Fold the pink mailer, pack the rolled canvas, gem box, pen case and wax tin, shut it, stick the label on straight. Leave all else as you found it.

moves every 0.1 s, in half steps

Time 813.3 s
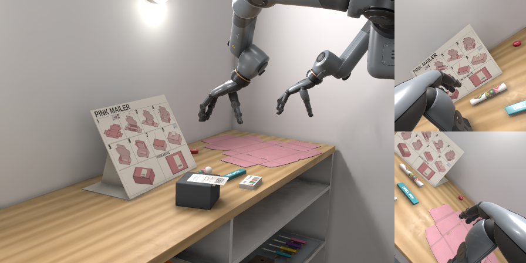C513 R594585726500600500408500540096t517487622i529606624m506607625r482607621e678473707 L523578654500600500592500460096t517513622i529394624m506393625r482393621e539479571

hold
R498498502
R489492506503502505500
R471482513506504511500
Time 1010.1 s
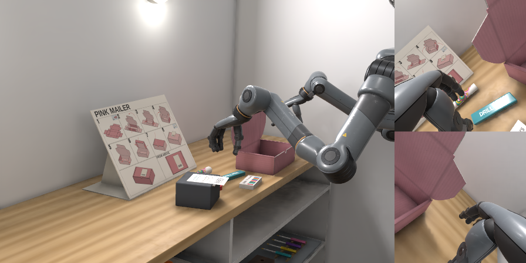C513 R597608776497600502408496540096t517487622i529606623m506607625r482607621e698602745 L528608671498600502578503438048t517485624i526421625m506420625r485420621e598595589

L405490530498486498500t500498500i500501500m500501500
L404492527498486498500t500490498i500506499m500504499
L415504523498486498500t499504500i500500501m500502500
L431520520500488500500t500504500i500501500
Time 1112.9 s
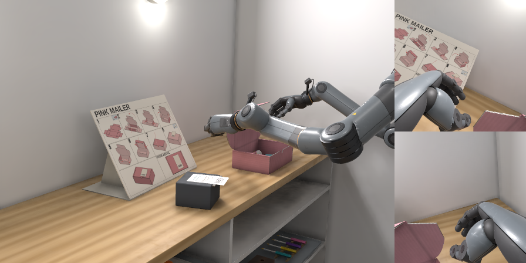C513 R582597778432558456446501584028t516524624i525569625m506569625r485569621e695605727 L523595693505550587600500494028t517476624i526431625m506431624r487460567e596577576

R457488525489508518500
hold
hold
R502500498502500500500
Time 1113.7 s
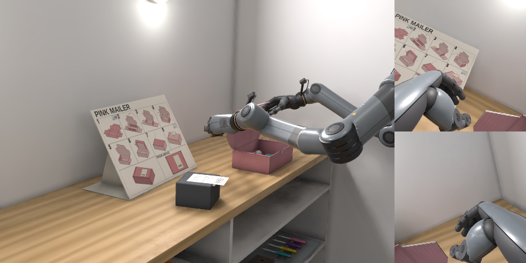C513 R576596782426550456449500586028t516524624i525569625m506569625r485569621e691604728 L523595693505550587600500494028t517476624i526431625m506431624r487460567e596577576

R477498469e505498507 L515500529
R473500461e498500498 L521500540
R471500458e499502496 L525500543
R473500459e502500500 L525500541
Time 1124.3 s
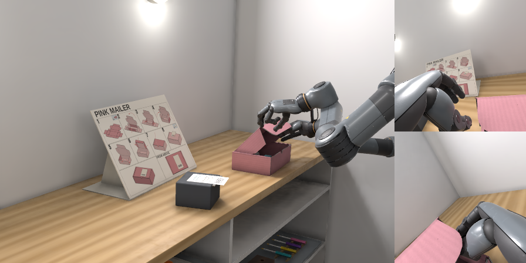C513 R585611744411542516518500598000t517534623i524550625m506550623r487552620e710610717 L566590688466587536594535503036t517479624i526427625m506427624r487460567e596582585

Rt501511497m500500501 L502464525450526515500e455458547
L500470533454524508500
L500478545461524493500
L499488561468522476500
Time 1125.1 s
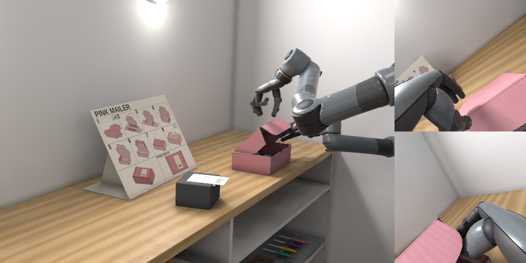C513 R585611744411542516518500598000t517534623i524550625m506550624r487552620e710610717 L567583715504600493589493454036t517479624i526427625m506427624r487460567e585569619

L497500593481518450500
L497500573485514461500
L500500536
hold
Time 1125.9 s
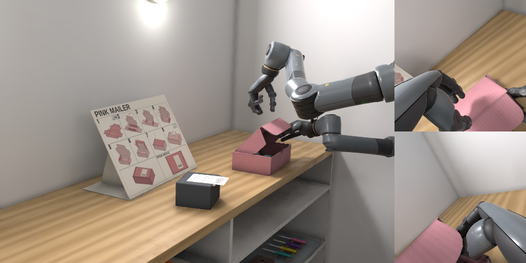C513 R585611744411542516518500598000t517534624i524550625m506550624r487552620e710610717 L567583726525595483581470449036t517479624i526427625m506427624r487460567e586560636

L498502502
hold
hold
hold
L510518488503494505500
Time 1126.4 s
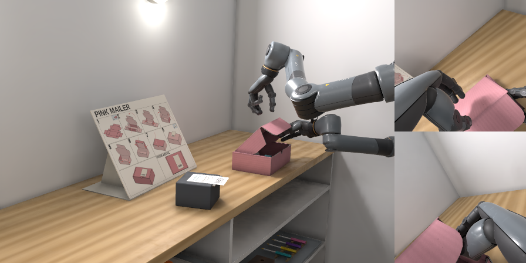C513 R585611744411542516518500598000t517534624i524550625m506550623r487552620e710610717 L567583726525595483581470449036t517479624i526427625m506427624r487460567e586560636

L519534475508490512500
L519540471508490512500
L516536479505492507500
L510534490
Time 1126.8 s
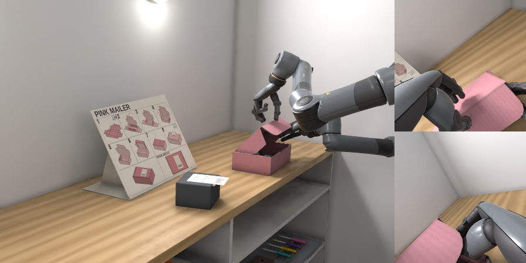C513 R585611744411542516518500598000t517534624i524550625m506550623r487552620e710610717 L571590721519598490586479454036t517479624i526427625m506427624r487460567e587568629

L507530497
L502518498500500500500
hold
L500502500
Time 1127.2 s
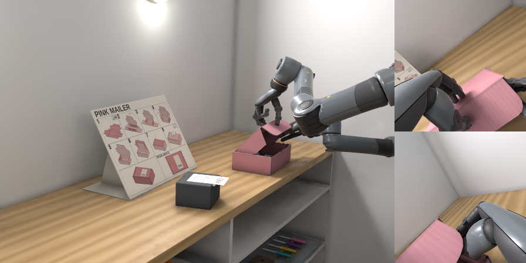C513 R585611744411542516518500598000t517534624i524550625m506550623r487552620e710610717 L572594721519598490586479454036t517480624i526427625m506427624r487460567e588570627

hold
Rt501508497i499491496
Rt500503499i500497499
Rt500499500i500501500m500501500r500501500
Rt500499500i500501500m500502500r500502500
Rt500498500i500502500m500503500r500503500 Lt500500499
Rt500498500i500502500m500503500r500503500
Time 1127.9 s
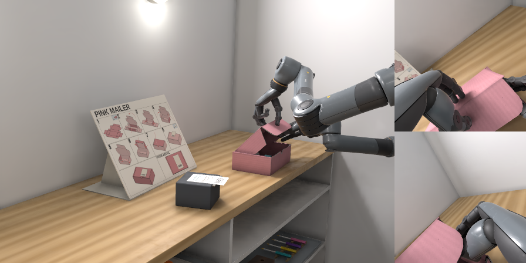C513 R585611744411543516518500598004t517532624i524552625m506552623r487554620e710610717 L572594721519598490586479454036t517480624i526427625m506427624r487460567e588570627

Rt500495500i501508500m500508501r499507500
Rt500494500i501512500m500510501r499509501 Lt500499500
Rt500497500m500509501
Rt500501500
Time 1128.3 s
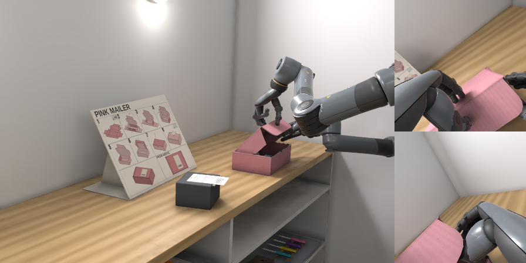C513 R585611744411543516518500598020t516527624i525563625m506562624r486563621e710610717 L571594721519598490586479454037t517480623i526427625m506427624r487460567e588570627

Ri500502500r500502500
Rm500501500r500501500
hold
R504500499500498500500 Lm500501501
R511498496
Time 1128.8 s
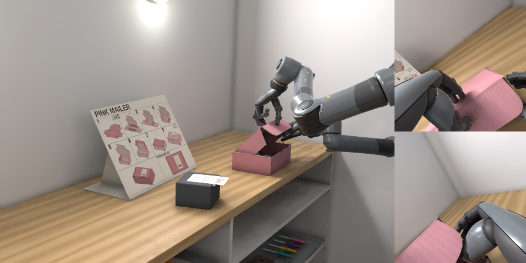C513 R585611744411543515517500599019t517529624i525564625m506564624r486564621e710610717 L571594721519598490586479454036t517480623i526427625m506427624r487460567e588570627

R524498490500496500500 Lt500498501
R535498486500492500500
R541496487500492500500
R544496494500492500500 Lt500498500
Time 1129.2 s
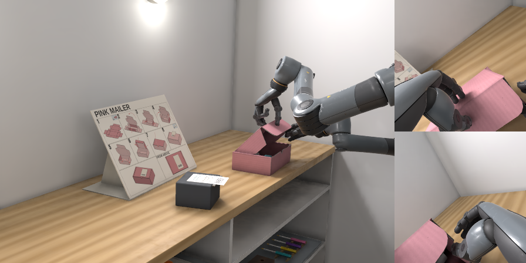C513 R592610742410543511513500599019t517529624i525564625m506564624r486564621e718609717 L571594721519598490586479454036t517479624i526427625m506427625r487460567e588570627

R545490512499488492500e555484524 Lm500500499
R547482533499482482500e553476544 Lt500499499
R544474551499480473500e544468559
R533470563499482469500e522466569
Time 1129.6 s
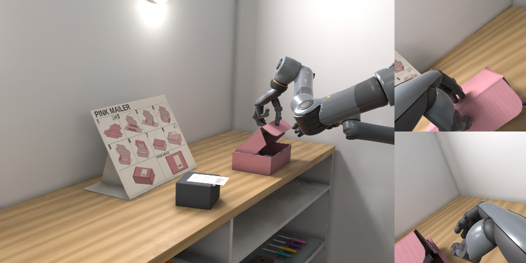C513 R602607748415553501501500600019t517529624i525564625m506564624r486564621e729604725 L572594721519598490586479454036t517479624i526427625m506427624r487460567e588570627

R495466574501490460500e460470584
R461464580500496455500e407474587
R464476552499500469500e425480556
R487492518500500488500e470492519 Lt500501500
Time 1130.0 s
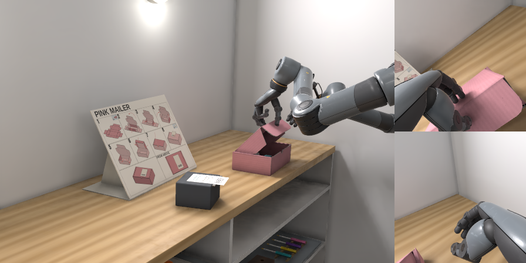C513 R598601763433574497496501600019t517529624i525564625m506564624r486564621e718599741 L571595721519598490586479454036t517480623i526427625m506427624r487460567e588570627

hold
Lt500499500
hold
hold
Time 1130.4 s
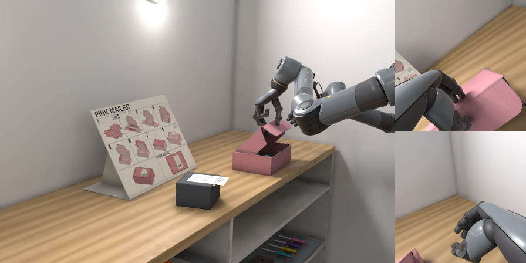C513 R599601762433574497496500600019t517529624i525564625m506564624r486564621e717599741 L572594721519598490586479454036t517480623i526427625m506427624r487460567e588570627

R498504500
hold
hold
R498500500
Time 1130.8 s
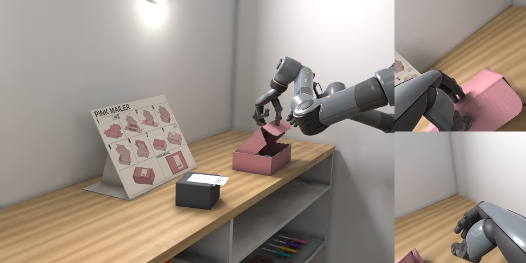C513 R599601762433574497496500600019t517529624i525564625m506564624r486564621e717599741 L572594721519598490586479454036t517480624i526427625m506427624r487460567e588570627

hold
hold
L507510495511500520500
L516520491521500542500
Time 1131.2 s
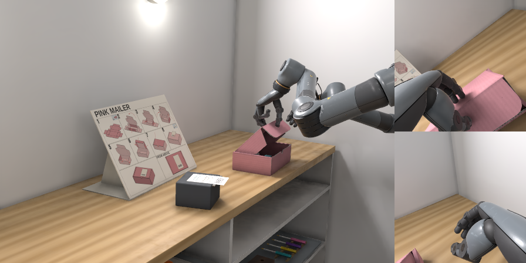C513 R599601763433574497496500600019t517529624i525564625m506564624r486564621e717599741 L572596721509600495588490453036t517480623i526427625m506427624r487460567e588572625

L521524487526500549500
L518526489528500550500e506526446
L516530491528500550500e507522450
L514532492526500549500e511524459
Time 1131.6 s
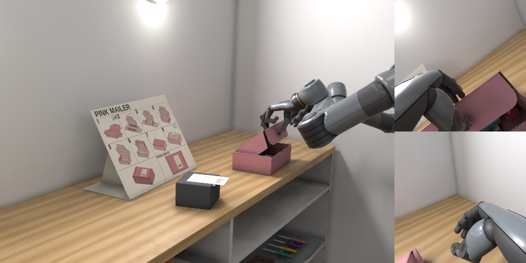C513 R599601762433574497496500600019t517529624i525564625m506564624r486564621e717599741 L575600719472595515584532456036t517480623i526427625m506427624r487460567e589577614

L511534494522500545500e514522470
L511534494522500538500e512520478
L511534494519500532500t500499500i500500499e511518484
L511532494513500527500
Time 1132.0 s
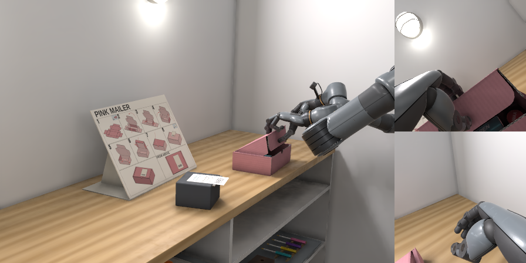C513 R599601762433574497496500600019t517529624i525564625m506564624r486564621e717599741 L577606718448581528571559463037t517480623i526426625m506427624r487460567e592582609

L509532496512500524500
L507532495510502522500i500501500
L509532496511502520500
L507530495509500516500t500497500i500501500m500501500
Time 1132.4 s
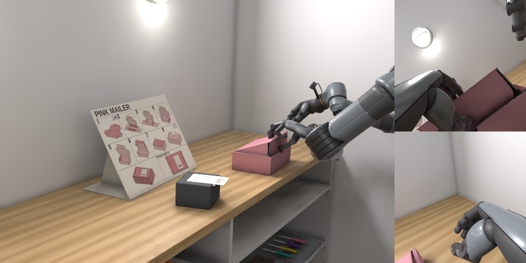C513 R599601762433574497496500600019t517529624i525564625m506564624r486564621e717599741 L578611717437570533562571467037t517480623i526426624m506426624r487460567e594585608

L505520497504500509500t501493499i500502500m500503499r500500498
Lr500500497
Li500503500m500504499
Lt500495499i500504499r500500497
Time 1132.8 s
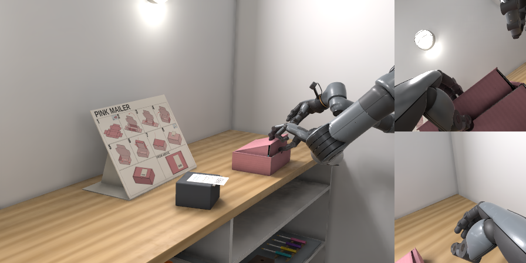C513 R599601762433574497496500600019t517529624i525564625m506564624r486564621e717599741 L579613717434567535559574468035t517478623i526426625m506426624r487460564e595586608

L498502502498500498500t500497500i500503500m500503500
L500500500493500484500t500499500i500501500m500501500r500500501
L502498498485500471500t500501500i500499500m500499500e494492497
L505500497482500466500t500501500i500498500m500498500
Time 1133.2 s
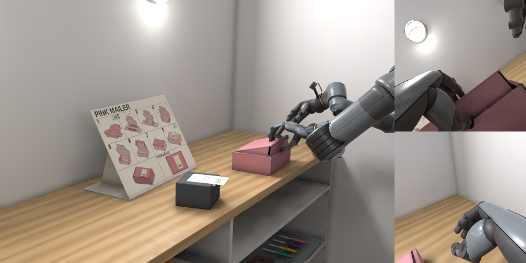C513 R599601762433574497496500600019t517529624i525564625m506564624r486564621e717599741 L580613717445578530569563463038t517479623i526425625m506425625r487460564e594585608

L507504497485500471500t500502500i500497500m500498500
L509514496491500482500t500502500i500498500m500498500
L511522494t500507500i501495500m500495500
L509528496t500508500i501493500m500495500r500500501
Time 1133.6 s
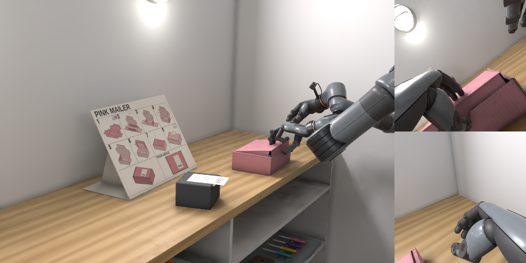C513 R599601762433574497496500600019t517529624i525564625m506564624r486564621e717599741 L582616716454585525575553460048t517483623i527419625m506418625r487460565e595586607

L507530497m500496499r500500502
L504530499i500496500e504504501
L502528498i500500499e502502502
L500518500i500502500
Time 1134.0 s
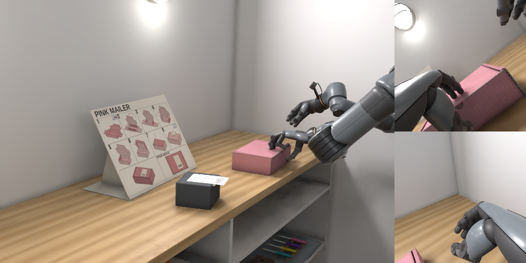C513 R599601762433574497496500600019t517529624i525564625m506564624r486564621e717599741 L583622715453585525575553460057t517488623i527415624m506414624r487460566e596587607

hold
Lm500502501
Li500502500m500503501
Lm500504501
hold
L498502500t500497500i500501500m500501500
L499484496t500492500i500500501m500500501
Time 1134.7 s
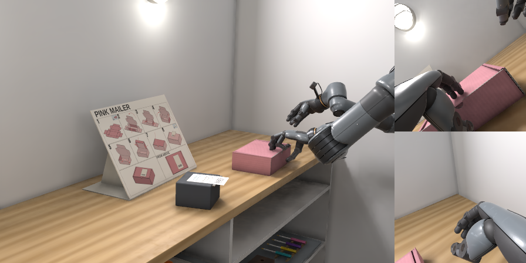C513 R599601762433574497496500600019t517529624i525564625m506564624r486564621e717599741 L583622715453585525575553460056t516488623i527416625m506414625r487460566e596587607

L494462489498498500500t500488500i500499500m500499500
L472446475501490504500t500489500m500499500
L449442458504482509500t501500500i500501500m500502500e484480475
L431442443506478511500t501492498i499508500m500509499r500500498e482476464
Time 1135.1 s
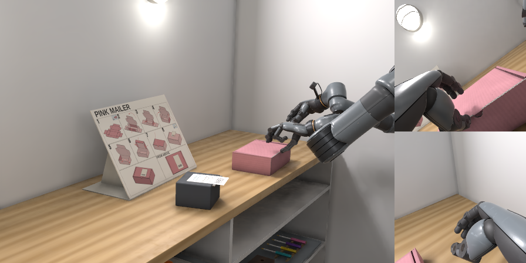C513 R599601762433574497496500600019t517529624i525564625m506564624r486564621e717599741 L577612709449583523576556466045t517477624i527416625m506414625r487460566e594584603

L425446434504476511500t500499500i500505500m500505500r500500501e485476457
L433460419503478509500i499508500m500508500r500500501e492476442
L446474405501480504500t500500501i499511500m500510500r500500501e497474426
L456486393500482500500i499511500m500512500e505472416
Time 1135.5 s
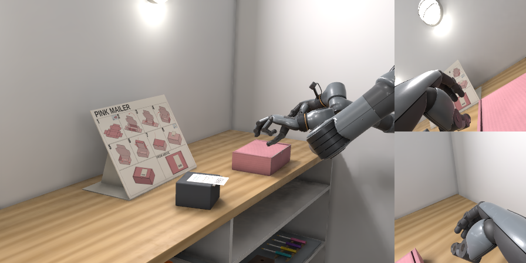C513 R599601763433574497496500600019t517529624i525564625m506564624r486564621e717599741 L562603692442580516577560480034t517475623i526426625m506424625r487460567e592579590

L461492387500484500500t500498500i499506500m500505500e510464410
L461494387500484500500t500501500m500502500e514456409
L461494387498484498500t501488497i499507498m500505498r500500498e520450412
L463496388498484498500t500499500i500501500m500503500r500501500e525444417
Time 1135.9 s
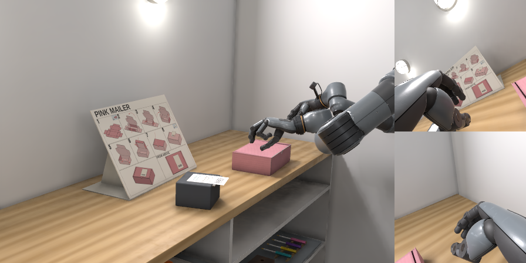C513 R599601762433574497496500600019t517529624i525564625m506564624r486564621e717599741 L555602670441580510579560488027t517474624i525432625m506430625r487460567e595569570

L463494388500482498500t500494499i500504499m500503499r500500499e526434421
L461494387500482498500t499505501i500497501m500499501r500500501e529426428
L461494387498484498500e532416437
L463494388498484498500e532406447
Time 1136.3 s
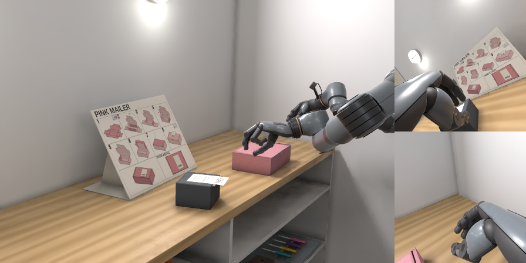C513 R599601762433574497496500600019t517529624i525564625m506564624r486564621e717599741 L545600642442581502581558499022t517472623i525434625m506433624r487460566e602553553

Re500500500 L461492387498482500500i500499500e532398459
L461492387500482500500
L464494394500484498500
L479496435
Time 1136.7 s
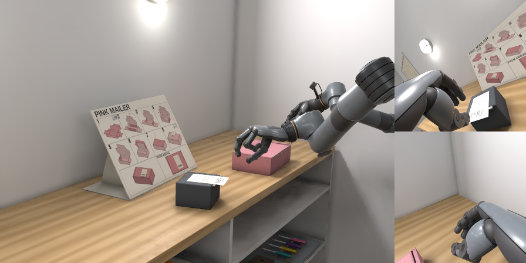C513 R599601762433574497496500600019t517529624i525564625m506564624r486564621e717599741 L537599617443582495582557509024t516473623i525433625m506433625r487460567e608530547

L494498479
hold
hold
L498534498496500524500
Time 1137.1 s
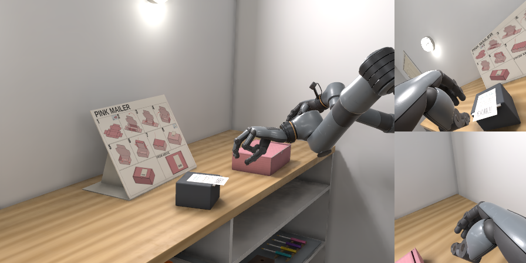C513 R599601762433574497496500600019t517529624i525564625m506564624r486564621e717599741 L536599615443582494582557510024t516473623i525433625m506433625r487460567e609527547

L497568495494500546500
L495586495495502552500
L488582500495502548500e497632528
L476560510497502530500e492588531
